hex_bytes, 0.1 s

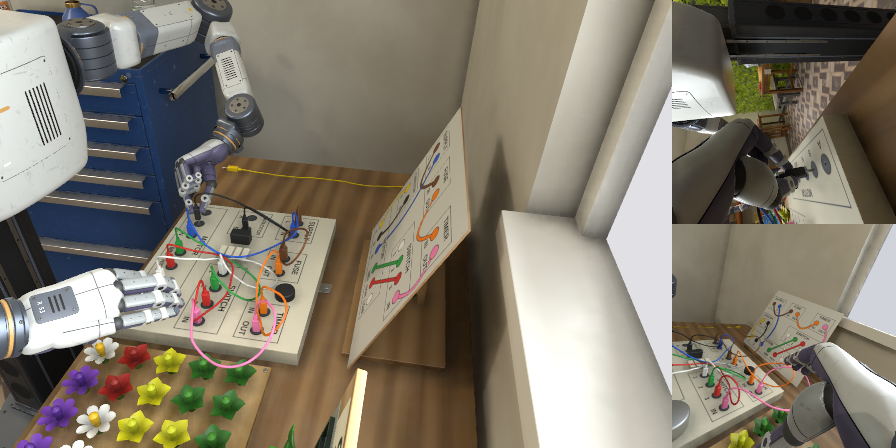R -251 474 449, 23 83 52, 83 -44 34, 96, tips 15 -12 123, 21 106 124, 4 106 125, -13 107 122, -28 104 102. L -272 591 849, 9 63 -77, 98 6 17, 0, tips 15 -35 124, 16 -55 126, 6 -45 62, -10 -43 56, -22 -42 50. Base. Camera 661, 1 60 80, 100 -2 0

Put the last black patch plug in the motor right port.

800800800800800800000800800800800800800800800800800800800800800800800800800800800800FFF800800800800800800800800800800800800800800800800800800
